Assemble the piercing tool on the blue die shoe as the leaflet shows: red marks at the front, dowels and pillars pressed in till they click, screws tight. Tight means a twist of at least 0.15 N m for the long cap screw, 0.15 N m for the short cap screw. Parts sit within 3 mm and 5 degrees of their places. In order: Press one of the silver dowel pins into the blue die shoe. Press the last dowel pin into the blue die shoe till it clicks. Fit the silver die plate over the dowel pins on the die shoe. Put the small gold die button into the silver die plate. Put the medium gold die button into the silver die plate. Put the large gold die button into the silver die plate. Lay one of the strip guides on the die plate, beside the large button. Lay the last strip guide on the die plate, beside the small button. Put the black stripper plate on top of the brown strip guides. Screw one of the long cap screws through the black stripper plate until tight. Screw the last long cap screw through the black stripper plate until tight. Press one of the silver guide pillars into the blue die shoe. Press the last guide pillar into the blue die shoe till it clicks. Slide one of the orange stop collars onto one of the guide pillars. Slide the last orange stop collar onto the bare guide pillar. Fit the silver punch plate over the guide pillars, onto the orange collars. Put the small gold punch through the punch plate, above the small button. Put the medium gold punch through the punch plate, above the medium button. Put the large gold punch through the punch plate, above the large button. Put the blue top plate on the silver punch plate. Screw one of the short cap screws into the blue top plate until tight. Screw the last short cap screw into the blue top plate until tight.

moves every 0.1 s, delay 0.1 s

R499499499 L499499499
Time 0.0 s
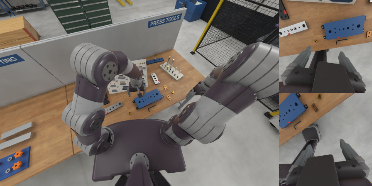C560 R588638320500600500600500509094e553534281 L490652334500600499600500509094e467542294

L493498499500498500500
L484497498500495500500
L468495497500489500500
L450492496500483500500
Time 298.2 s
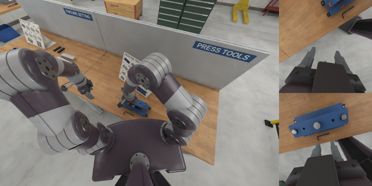C560 R480669321500600500586500449035e506551297 L413640329500600500537500407066e435536282

B462534469
B470527475
B481517484
R503500503
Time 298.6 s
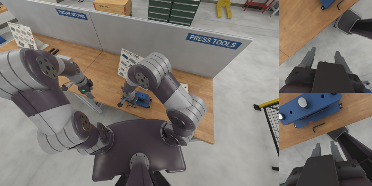C560 R480669322501600500586500449035e507552299 L413640330500600501537500407066e436536283

hold
hold
hold
hold
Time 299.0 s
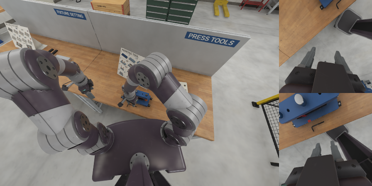C560 R480669321500600500586500448035e506551297 L413640329500600500537500407066e435536281

hold
hold
hold
hold
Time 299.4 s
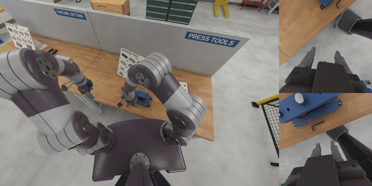C560 R480669322501600500586500449035e506552298 L413640329500600500537500407066e435536282

hold
R510502501500496500495
R522505504500491500500
R540509509500483500500
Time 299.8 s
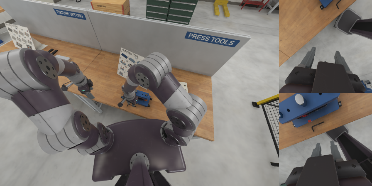C560 R481670322500600500587499451030e506552298 L413640329500600500537500407066e435536282

R555513514500477500500
R563516516500474500500
R565516516501473499500
R565516515501472499500
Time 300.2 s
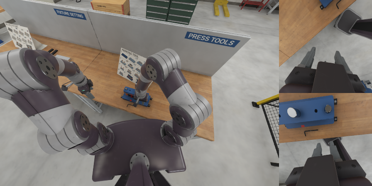C560 R501675327499600499598500479030e516553305 L413640329500600500537500407066e435536282

R565516515501472499500
R566516516501472499500
R566516516501473498500
R566516516500473498500
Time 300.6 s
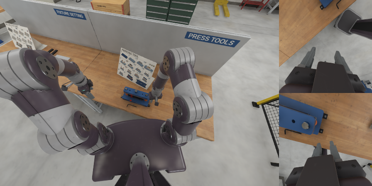C560 R532683335499600500597501525030e538559317 L413640329500600500537500407066e435536282

R565516515500472498500
R566516516501472498500
R566516516501472498500
R566516517500472499500
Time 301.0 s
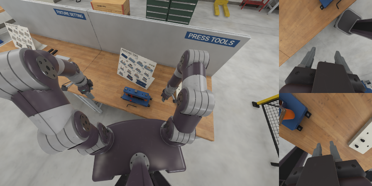C560 R556690341499600499582501557030e552565322 L413640329500600500537500407066e435536282

R565516516500473499500
R563515515501474498500
R558513514501476498500
R546510511501481498500
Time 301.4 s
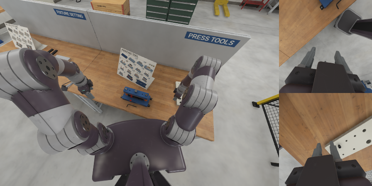C560 R583697348499600499553501585030e571575323 L413640329500600500537500407066e434536282

R532507508500486498500
R518504504500492498500
R507501502
R501499500501499499500
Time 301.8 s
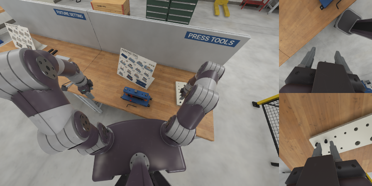C560 R597701352500600499534501594030e579582323 L413640329500600500537500407066e434536282

hold
hold
hold
hold
hold
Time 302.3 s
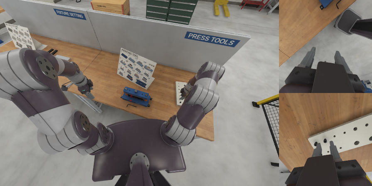C560 R598701352500600500533500594030e579582323 L413640329500600500537500407066e434536282

R498499499
hold
hold
hold
R499507499500500501500
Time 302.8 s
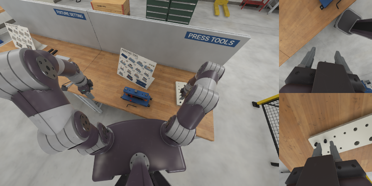C560 R597701352501600500533500594030e579582324 L413640329500600500537500407066e434536282

R498514500
R499516500
R499513499
R499507499
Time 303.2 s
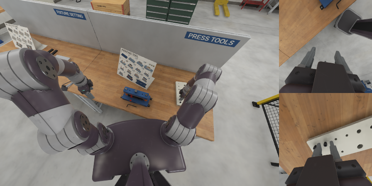C560 R597707353499600500533501594030e579586325 L413640329500600500537500407066e434536282

hold
hold
R500499499500500500471
R500499499
hold
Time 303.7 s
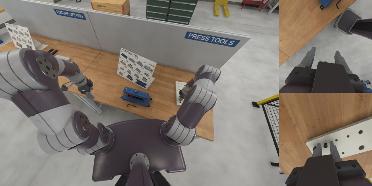C560 R597708353500600500533500594025e580588325 L413640329500600500537500407066e434536282

hold
hold
hold
R500493499
R500488499
